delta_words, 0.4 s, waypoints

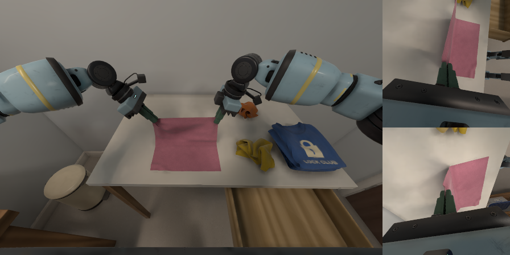R 102 342 375, -26 96 2, -1 2 -100, 2. L -147 335 373, 57 82 0, -3 2 -100, 2. Base. Head 0 46. Camera 1292, 0 72 70, 100 0 0

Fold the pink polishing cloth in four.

R near 5 tipaway 1 close 2 L down 1 near 5 close 2 B500500500 E500500
